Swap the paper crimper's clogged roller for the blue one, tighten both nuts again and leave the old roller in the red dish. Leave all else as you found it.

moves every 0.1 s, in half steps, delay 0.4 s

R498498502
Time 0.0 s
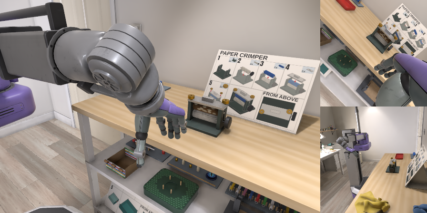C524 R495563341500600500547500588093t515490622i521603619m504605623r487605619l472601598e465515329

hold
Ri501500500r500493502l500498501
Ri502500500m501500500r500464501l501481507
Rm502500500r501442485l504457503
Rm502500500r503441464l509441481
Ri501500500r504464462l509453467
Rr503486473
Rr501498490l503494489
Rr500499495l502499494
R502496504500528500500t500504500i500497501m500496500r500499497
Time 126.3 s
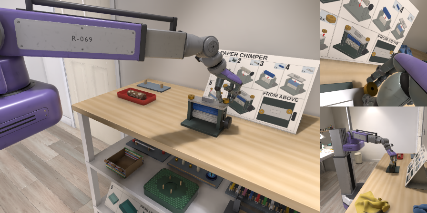C524 R562574433500600500598500522022t515528622i524565623m506566623r492528564l483531556e513521413

R538500527t502503499m500502500
R544500508t501507499
R541500486t499509498i500501500r499500500
R528500468t497508498
R508500456t494506499
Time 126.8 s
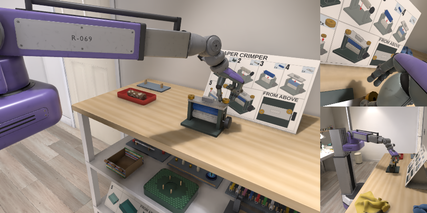C524 R566574438500600500598500522036t516518623i524568623m506569622r493528565l483531556e517521417

R486500459t493501500
R466500470t494496501
R456500490t495493502
R457500510t498490503
R470500528t501488503
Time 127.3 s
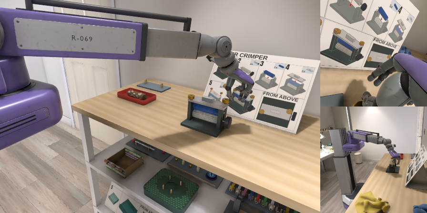C524 R573574433500600500598500521023t518532620i524570623m506569623r492528565l483531557e524521415

R489500540t506490502
R510500541t510495501
R530500530t511502500
R542500510t509508499
R541500488t504511499
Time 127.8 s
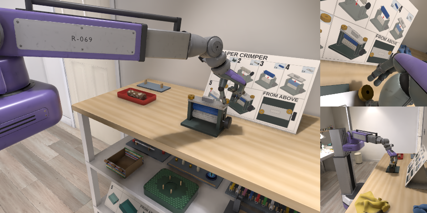C524 R565574434500600500598500522033t506521622i524570623m506569623r492528565l483531557e516521413

R528498470t500512499
R506498459t496509499
R486498459t493505499
R466500470t492500500
R458502488t492494501
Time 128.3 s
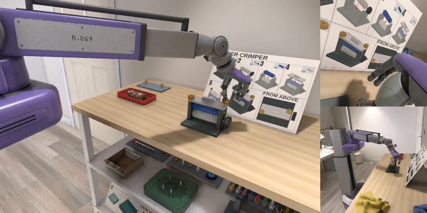C524 R572574437500600500598500522034t524521622i524570623m506569623r492528565l483531557e522521418

R457502510t494489503
R468502529t499484504
R485502540t504482505
R506500544t511487503
R529500532t514498501
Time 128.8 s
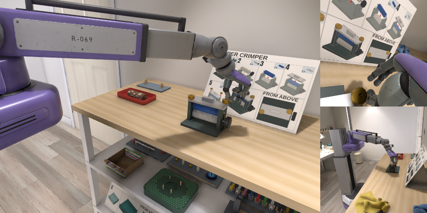C524 R568574431500600500598500521017t512538618i524570623m506569623r492528565l483531557e519521412

R542500512t511506500
R541500488t506509499
R528498468t501510499
R510498454t496510499
R491498451t491507499
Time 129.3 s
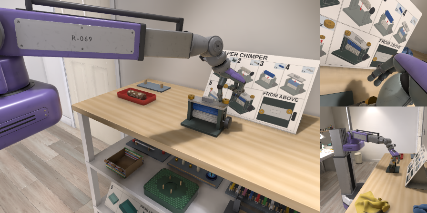C524 R568574439500600500598500522042t517512623i524570623m506569623r492528565l483531557e518522418

R472500455t489500500
R457502478t490494501
R443502514t493493501
R450500531t497495501
R471500522t501496501
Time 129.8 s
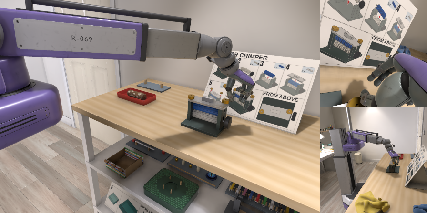C524 R572574431500600500598500521022t522533620i524570623m506569623r492528565l483531557e523521413

Rt503499501
Ri500501500m500501500r500500503l500500502
Rr500503507l500500505
R498498500i499501500m500501500r500502508l500500510
Rr499502508l499501507
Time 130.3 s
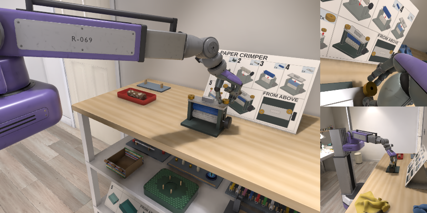C524 R563575433501600500598499522031t513524621i524570623m506569623r492528565l483531557e513522413

R500498500m500501500r499501503l500500504
R504498499r500501503l500501502
R508498503l500501502
R512498516r500500502l500501502
R518498530l500500504
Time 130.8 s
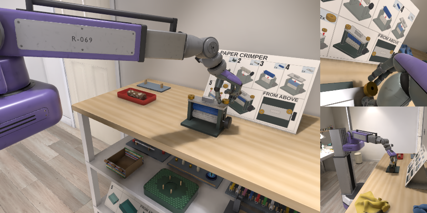C524 R562575433500600500598500522032t515524622i524571623m506571623r491531575l482532566e513522413

R530498530
R541498519t501505499l500500502
R542498498t500509499
R537498477t497510498
R519498461t495508498
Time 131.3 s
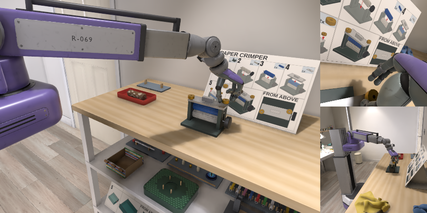C524 R565575437500600500598500522038t515518623i523571623m507571623r491531578l482532569e516522416

R498500456t493504499
R475500465t494499500
R461500479t496496501
R458500500t498493502
R461500522t501491503
